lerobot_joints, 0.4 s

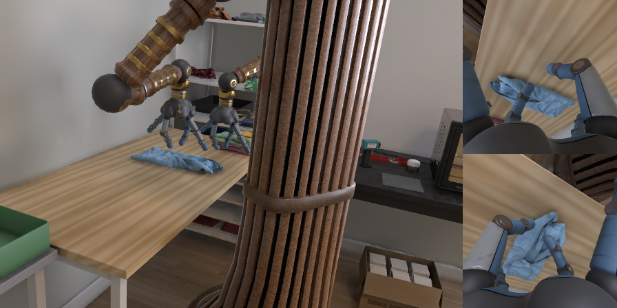R joints 31 70 -127 113 54 -67 -11, 451 -53 893, 0 0 -100, -28 96 0, 33, tips 0 -26 179, 146 0 157, 0 26 179, -146 0 157. L joints 87 45 -127 132 34 -99 -12, 382 207 949, 0 1 -100, -36 93 1, 42, tips 0 31 179, 146 0 157, 0 -30 179, -146 0 157. Torso joints 557. Base. Camera -981 888 1427, 78 -54 -32, -54 -83 9
{"right_j1.pos": 31.5, "right_j2.pos": 70.0, "right_j3.pos": -126.9, "right_j4.pos": 113.0, "right_j5.pos": 54.1, "right_j6.pos": -67.0, "right_j7.pos": -10.8, "right_grip.pos": 17, "right_thumb_x.pos": 0.0, "right_thumb_y.pos": -26.2, "right_thumb_z.pos": 179.2, "right_index_x.pos": 146.3, "right_index_y.pos": 0.0, "right_index_z.pos": 157.3, "right_middle_x.pos": 0.0, "right_middle_y.pos": 26.0, "right_middle_z.pos": 178.9, "right_ring_x.pos": -146.1, "right_ring_y.pos": 0.0, "right_ring_z.pos": 157.5, "left_j1.pos": 86.7, "left_j2.pos": 44.9, "left_j3.pos": -127.1, "left_j4.pos": 132.2, "left_j5.pos": 34.3, "left_j6.pos": -99.4, "left_j7.pos": -12.2, "left_grip.pos": 21, "left_thumb_x.pos": 0.0, "left_thumb_y.pos": 30.8, "left_thumb_z.pos": 178.7, "left_index_x.pos": 146.4, "left_index_y.pos": 0.0, "left_index_z.pos": 157.0, "left_middle_x.pos": 0.2, "left_middle_y.pos": -30.4, "left_middle_z.pos": 178.8, "left_ring_x.pos": -146.3, "left_ring_y.pos": 0.0, "left_ring_z.pos": 157.3, "t1.pos": 557.2, "forward.pos": 0.0, "left.pos": 0.0, "turn_left.pos": 0.0}

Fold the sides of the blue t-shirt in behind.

{"right_j1.pos": 30.7, "right_j2.pos": 67.9, "right_j3.pos": -128.0, "right_j4.pos": 111.9, "right_j5.pos": 52.0, "right_j6.pos": -66.9, "right_j7.pos": -9.6, "right_grip.pos": 11, "right_thumb_x.pos": 0.0, "right_thumb_y.pos": -19.4, "right_thumb_z.pos": 177.1, "right_index_x.pos": 144.8, "right_index_y.pos": 0.0, "right_index_z.pos": 159.0, "right_middle_x.pos": 0.0, "right_middle_y.pos": 19.1, "right_middle_z.pos": 176.0, "right_ring_x.pos": -144.7, "right_ring_y.pos": 0.0, "right_ring_z.pos": 159.1, "left_j1.pos": 86.7, "left_j2.pos": 44.9, "left_j3.pos": -127.1, "left_j4.pos": 132.2, "left_j5.pos": 34.3, "left_j6.pos": -99.4, "left_j7.pos": -12.2, "left_grip.pos": 21, "left_thumb_x.pos": 0.0, "left_thumb_y.pos": 30.9, "left_thumb_z.pos": 178.7, "left_index_x.pos": 146.1, "left_index_y.pos": 0.0, "left_index_z.pos": 156.9, "left_middle_x.pos": 0.2, "left_middle_y.pos": -29.9, "left_middle_z.pos": 178.9, "left_ring_x.pos": -146.6, "left_ring_y.pos": 0.0, "left_ring_z.pos": 157.4, "t1.pos": 557.2, "forward.pos": 0.0, "left.pos": 0.0, "turn_left.pos": 0.0}
